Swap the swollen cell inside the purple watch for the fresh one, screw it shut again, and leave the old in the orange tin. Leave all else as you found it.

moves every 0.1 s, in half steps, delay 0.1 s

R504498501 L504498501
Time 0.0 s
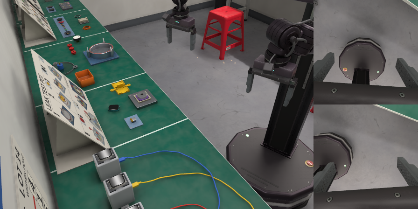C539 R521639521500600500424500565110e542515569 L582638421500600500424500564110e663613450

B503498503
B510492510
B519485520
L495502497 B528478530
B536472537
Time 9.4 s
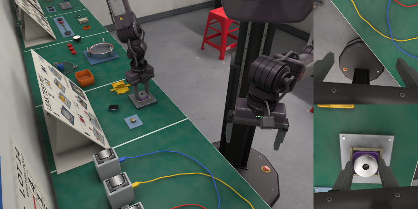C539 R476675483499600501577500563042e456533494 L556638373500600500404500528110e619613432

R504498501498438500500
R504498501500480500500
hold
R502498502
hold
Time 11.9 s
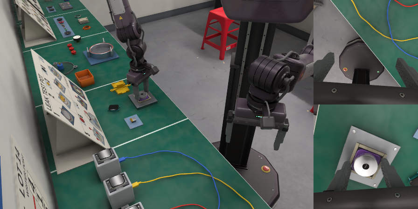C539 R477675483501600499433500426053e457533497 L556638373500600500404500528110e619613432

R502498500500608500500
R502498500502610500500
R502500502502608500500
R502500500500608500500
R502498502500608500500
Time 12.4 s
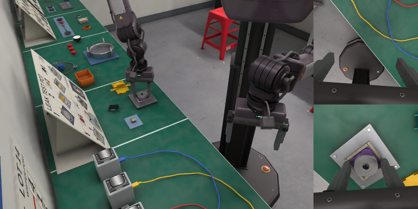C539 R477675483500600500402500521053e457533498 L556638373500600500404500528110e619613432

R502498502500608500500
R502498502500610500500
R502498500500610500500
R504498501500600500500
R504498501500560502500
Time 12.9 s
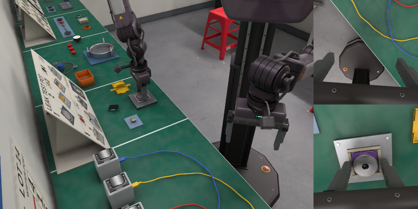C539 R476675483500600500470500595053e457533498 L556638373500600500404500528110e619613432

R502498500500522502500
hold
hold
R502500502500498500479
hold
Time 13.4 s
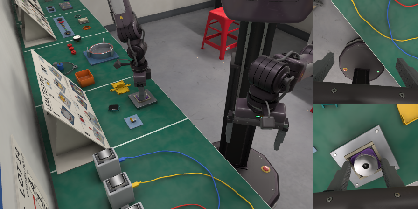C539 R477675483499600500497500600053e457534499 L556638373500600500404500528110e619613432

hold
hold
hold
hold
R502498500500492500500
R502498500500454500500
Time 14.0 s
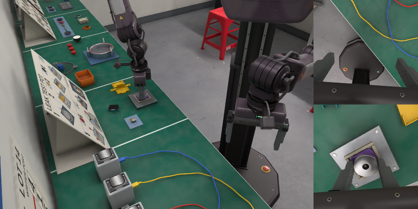C539 R476675483499600500496500600042e457534499 L556638373500600500404500528110e619613432

R504498501500414500500
R504498501500396500500
R503498503500392500500
R503498503500390500500
R503498503502392500500
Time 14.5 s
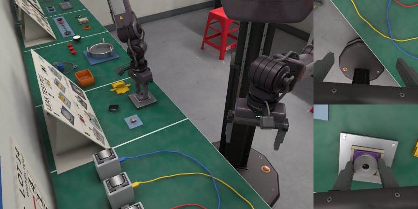C539 R476675483500600499428500570042e457534498 L556638373500600500404500528110e619613432

R502498502502392500500
R502498502500390500500
R502498502500390500500
R502498502502392500500
R502498502502392500500
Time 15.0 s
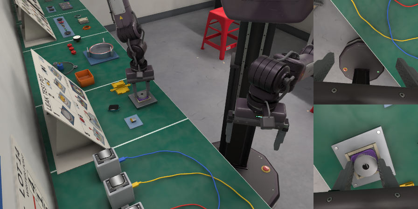C539 R477675483500600500404500472042e457533497 L556638373500600500404500528110e619613432

R502498502500392500500
R502498502500392500500
R502498502500392502500
R502498502500392502500
R502498502500390500500
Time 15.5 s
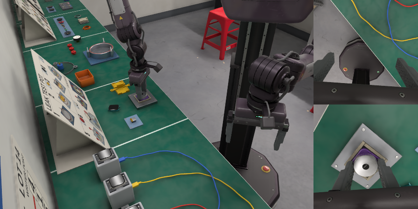C539 R477675483500600500475500403042e457533496 L556638373500600500404500528110e619613432

R502498502500392500500
R502498502500392500500
R502498502502392502500
R502498500500392502500
R502498500500392500500
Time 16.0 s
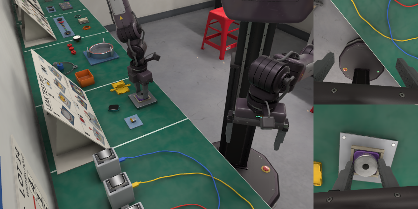C539 R477675483500600500571501430042e457533495 L556638373500600500404500528110e619613432

R502498500500392500500
R502498500500392500500
R502498500500390500500
R502498500500390500500
R502498500500392500500
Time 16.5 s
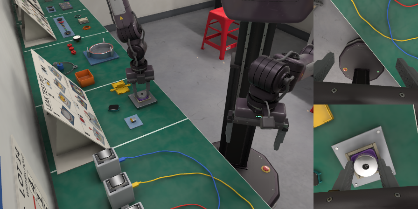C539 R477675483500600500596500527042e456533494 L556638373500600500404500528110e619613432

R502498500500392500500
R502498500500398500511
R502498500500438500500
R502498500500480500500
hold
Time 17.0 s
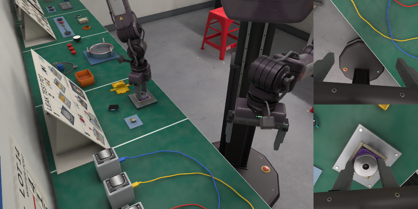C539 R476675483500600500540500592042e456533493 L556638373500600500404500528110e619613432

hold
R503498503
R503498503500506500500
R502498502500540500500
R502498502500576500500
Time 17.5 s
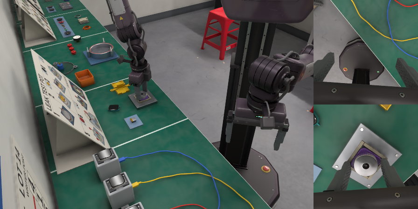C539 R477675483500600500540500592053e456533493 L556638373500600500404500528110e619613432

R502498500500592500500
R502498500500594502500
R503498503500594502500
R504500501500594500500
R502500500500594500500
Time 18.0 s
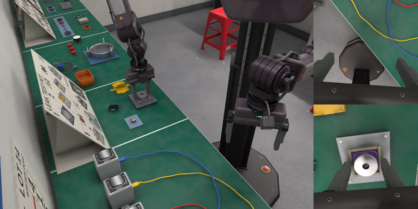C539 R476675483499600500595501532053e456533494 L556638373500600500404500528110e619613432

R502498500500586500500
R502498502500554500500
hold
hold
R504498501500500502479
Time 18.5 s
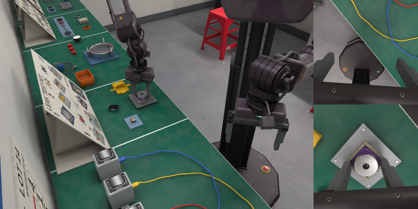C539 R476675483500600501596500473053e457533495 L556638373500600500404500528110e619613432

hold
hold
hold
hold
hold
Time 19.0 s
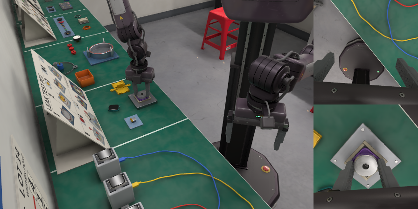C539 R477675483499600501596501472042e457533495 L556638373500600500404500528110e619613432

R502498500500492500500
R502498500500460500500
R502498500500424500500
R502498500500408500500
R502498500500406500500
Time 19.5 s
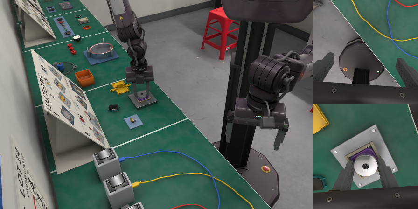C539 R476675483499600500599501512041e456533494 L556638373500600500404500528110e619613432

R502498500500406500500
R502498500500406500500
R502498500500406500500
R502496502500412500500
R502484502500446500500
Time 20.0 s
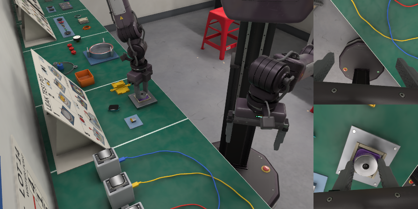C539 R476675483499600500552501585041e456533493 L556638373500600500404500528110e619613432

R504472501
R504470501500498498500
R502474500
R502484502
hold
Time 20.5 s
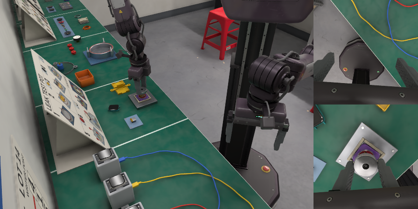C539 R477668483500600500538500592041e457526490 L556638373500600500404500528110e619613432

hold
hold
R513498489500518500500
R525498471500540500500
R537498453500564502500
R544498440500584502500
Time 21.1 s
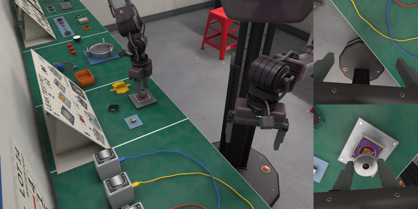C539 R479668480500600500552500585041e457526490 L556638373500600500404500528110e619613432

R552498434502594500500
R552500434502594500500
R544508444500582500500
R532520458500562500500
R520540476500536500500
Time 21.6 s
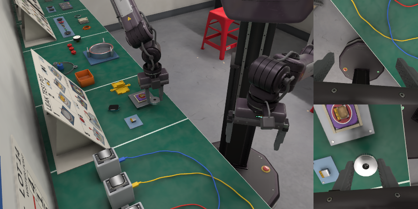C539 R491669463500600501598500520041e456541497 L556638373500600500404500528110e619613432

R510554492500514502500
R504546501
R502528502498500500512
R502512500
hold
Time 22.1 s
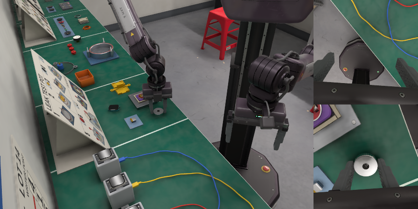C539 R494680459500600500600500503041e459556500 L556638373500600500404500528110e619613432

hold
R502498502
hold
hold
hold
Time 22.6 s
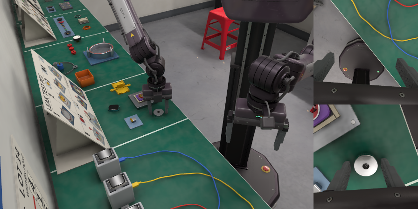C539 R494681459500600500600500503053e459556500 L556638373500600500404500528110e619613432

R502478500
R502456502500502500500
R496446509500514500500
R487448520500528500476
R475466539500552500500
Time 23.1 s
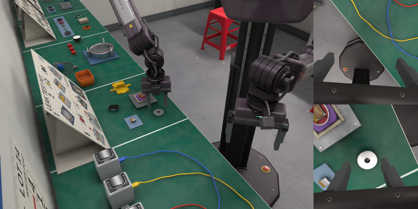C539 R493672461500600500600500496053e457548498 L556638373500600500404500528110e619613432

R462484559500578500500
R453494569500592500500
R451498571500596500500
R457498562500586500500
R466500550500570502500
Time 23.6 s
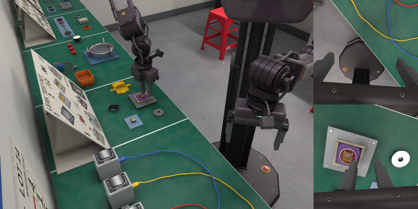C539 R481669477501600500568500426029e457529493 L556638373500600500404500528110e619613432

R480510532500544502500
R492520517500520500500
R499514506
R502504502
hold
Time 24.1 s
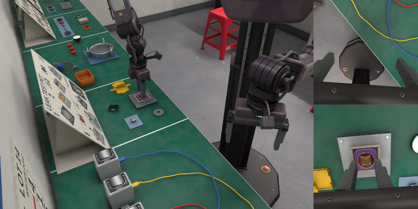C539 R476672483501600500544500410029e457529494 L556638373500600500404500528110e619613432

hold
R502506500
R502514500
R502516500
R502514500
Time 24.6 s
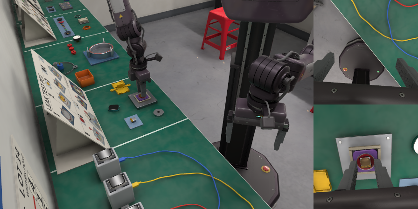C539 R477674483500600500544500410029e457531494 L556638373500600500404500528110e619613432

R502506500500502502500
hold
R503498503500500500500
R502498502500500500485
hold
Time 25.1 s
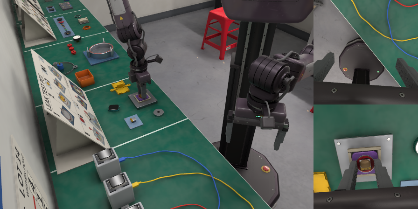C539 R477675483500600500544500410029e457533495 L556638373500600500404500528110e619613432

hold
hold
hold
hold
R502480500500500500495
